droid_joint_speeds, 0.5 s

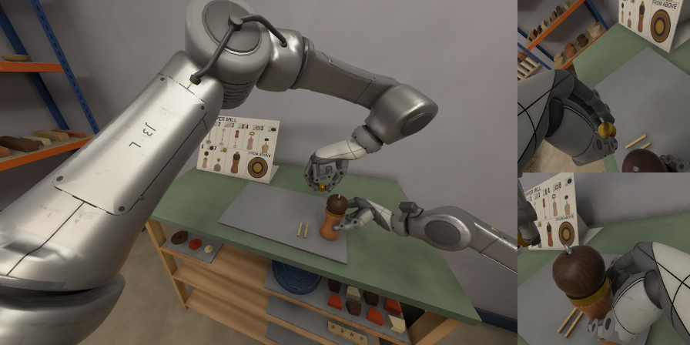R joints 45 64 -43 109 -91 35 -128, 576 -87 73, -13 80 -59, 99 16 0, 38, tips 14 23 134, 25 78 135, 7 77 135, -11 47 60. L joints 129 20 -112 67 -61 105 -40, 571 -33 191, 0 1 -100, -10 -99 -1, 15, tips 16 -35 134, 25 -67 136, 7 -67 135, -11 -47 60. Torso joints 597. Base. Head 17 30. Camera 142 24 461, 83 25 -50, 28 -96 0

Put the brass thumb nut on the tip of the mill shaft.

[0.01, 0.00, 0.00, 0.00, -0.01, 0.00, 0.01, 0.78, 0.000, -0.002, 0.000, 0.000, 0.000, 0.000, 0.000, 0.000, 0.000, 0.000, 0.000, 0.000, -0.06, -0.32, -0.12, -0.58, 0.28, 0.27, 0.20, 1.00, 0.000, 0.000, 0.000, 0.000, 0.000, 0.000, 0.000, 0.000, 0.000, 0.000, 0.000, 0.000, 0.000, 0.000, 0.000, 0.000, 0.00, 0.00]
